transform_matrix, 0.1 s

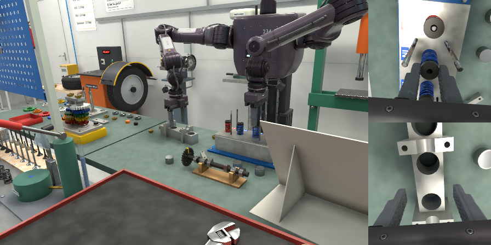R 375 -298 946, 0 1 -100, -99 16 0, 64. L 360 90 1006, 0 1 -100, 100 0 0, 25. Base. Camera 1321 496 1360, -74 -59 -32, -61 79 -5
right matrix: -0.164 -0.986 0.003 0.375 -0.986 0.164 0.006 -0.298 -0.006 -0.002 -1.000 0.946; gripper: 0.064
left matrix: 0.003 1.000 0.002 0.360 1.000 -0.003 0.006 0.090 0.006 0.002 -1.000 1.006; gripper: 0.025
base: 0.000 0.000 0.000

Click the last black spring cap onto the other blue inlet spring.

right matrix: -0.166 -0.986 0.003 0.374 -0.986 0.166 0.006 -0.298 -0.007 -0.002 -1.000 0.940
left matrix: 0.003 1.000 0.001 0.360 1.000 -0.003 0.005 0.090 0.005 0.001 -1.000 1.005; gripper: 0.000
